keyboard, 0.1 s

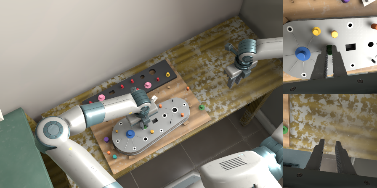R 332 1178 626, 0 100 0, 88 0 48, 28. L -80 1225 451, 0 100 0, 88 0 48, 12. Base. Camera 1292, -7 89 44, 100 8 0

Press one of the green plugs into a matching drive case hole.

R> s1 L> d1 f6 s1 x11
